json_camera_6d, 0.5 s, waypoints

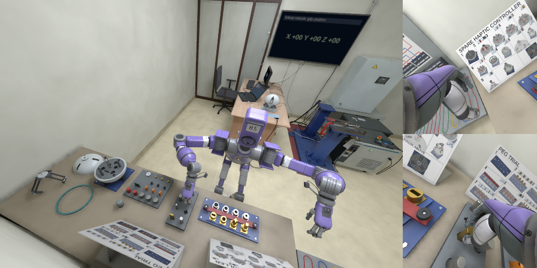R -76 425 939, -6 78 63, -32 58 -75, 17, tips 15 31 125, 24 63 125, 7 62 126, -10 40 66. L 526 442 703, -6 78 63, 31 -58 75, 50, tips 15 -14 124, 24 -80 125, 6 -79 125, -10 -40 66. Base. Camera 1000, 6 -77 -63
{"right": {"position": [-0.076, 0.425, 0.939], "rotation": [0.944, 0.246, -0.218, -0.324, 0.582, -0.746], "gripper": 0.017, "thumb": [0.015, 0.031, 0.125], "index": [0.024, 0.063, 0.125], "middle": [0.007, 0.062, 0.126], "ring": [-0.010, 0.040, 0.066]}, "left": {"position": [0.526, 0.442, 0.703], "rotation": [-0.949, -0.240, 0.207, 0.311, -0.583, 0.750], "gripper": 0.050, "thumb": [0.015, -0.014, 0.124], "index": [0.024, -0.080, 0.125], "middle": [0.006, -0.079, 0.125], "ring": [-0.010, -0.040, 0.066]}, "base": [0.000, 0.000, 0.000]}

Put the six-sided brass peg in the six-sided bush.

{"right": {"position": [-0.075, 0.417, 0.932], "rotation": [0.944, 0.246, -0.218, -0.324, 0.582, -0.746], "gripper": 0.000, "thumb": [0.016, 0.046, 0.120], "index": [0.023, 0.056, 0.123], "middle": [0.005, 0.054, 0.123], "ring": [-0.010, 0.040, 0.063]}, "left": {"position": [0.526, 0.442, 0.703], "rotation": [-0.949, -0.240, 0.207, 0.311, -0.583, 0.750], "gripper": 0.050, "thumb": [0.015, -0.014, 0.124], "index": [0.024, -0.080, 0.125], "middle": [0.006, -0.080, 0.125], "ring": [-0.010, -0.040, 0.066]}, "base": [0.000, 0.000, 0.000]}
